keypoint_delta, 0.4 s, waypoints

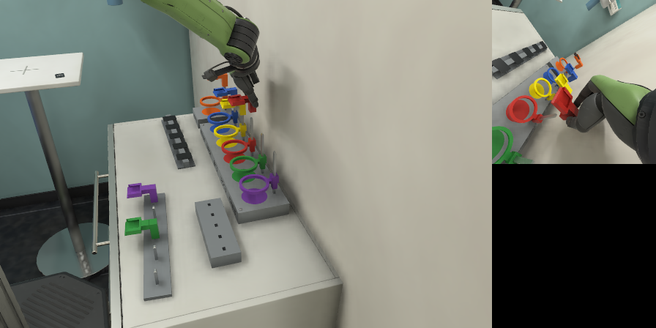R 15 410 925, 37 92 15, -30 -4 95, 6, tips 15 31 123, 16 59 125, 7 45 62, -10 43 55. Base. Camera 602, 0 54 84, 100 0 0

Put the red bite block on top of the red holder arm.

R500506500499500505502501493t502511497i502489496m500500500r500500500 B500500500
